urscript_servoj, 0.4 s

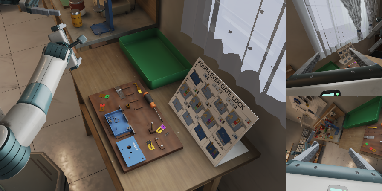R joints 53 109 -38 141 -52 30 51, 433 -305 464, 61 65 -46, -6 -53 -84, 128. L joints 91 33 -79 134 21 -47 -111, 557 -101 512, 56 -83 -7, -83 -55 -12, 128. Torso joints 776. Base. Camera -51 -1135 1125, 51 47 -72, 67 -74 0
servoj([0.9252, 1.9102, -0.6642, 2.4606, -0.9087, 0.5205, 0.8908]) # right
rq_move(0) # right
servoj([1.5933, 0.5773, -1.3856, 2.3444, 0.3714, -0.8250, -1.9340]) # left
rq_move(0) # left
set_torso([0.776])
set_base([0.000, 0.000, 0.0000])

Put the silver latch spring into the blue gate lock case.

servoj([0.8810, 1.8594, -0.7998, 2.4471, -0.6276, 0.0840, 0.4266]) # right
servoj([1.5958, 0.5774, -1.3852, 2.3439, 0.3740, -0.8245, -1.9340]) # left
set_torso([0.775])
